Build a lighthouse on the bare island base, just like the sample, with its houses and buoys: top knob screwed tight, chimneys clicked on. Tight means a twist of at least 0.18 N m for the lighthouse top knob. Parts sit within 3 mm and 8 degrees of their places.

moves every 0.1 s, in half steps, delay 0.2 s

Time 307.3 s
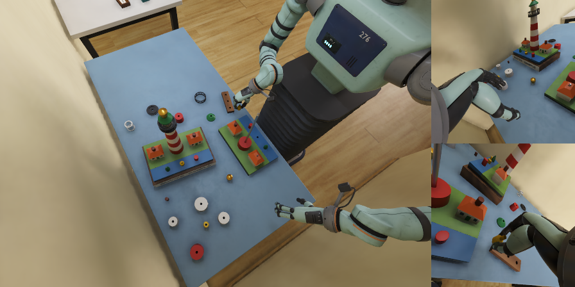C567 R541687369500600500402500482006t513526605i513551606m506537553e576669443 L567658266489590543597500525059t513497605i518425606m504425605e663596260

R551504440e525502443
R544504450e520500453
R540508454e514496459
R540514454e500494460
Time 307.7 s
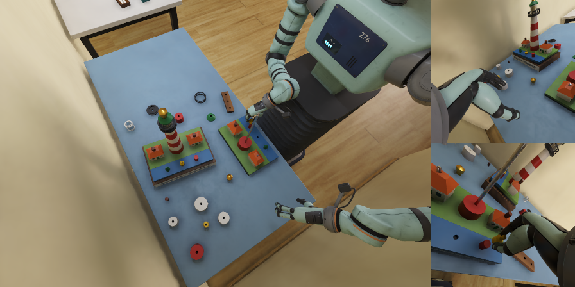C567 R551689357499600501402499481006t513526605i513551606m506537553e580670433 L567658266489590543597500525059t513497605i518425606m504425605e663596260

R532520463e487494471
R517526481e487498487
R506520494e490498498
R502508502
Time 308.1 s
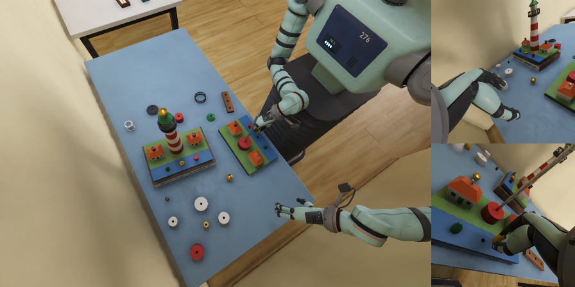C567 R558693347498600501402499481006t513526605i513551606m506537553e581669424 L567658266489590543597500525059t513497605i518425606m504425605e663596260

hold
R500498502
hold
hold
hold
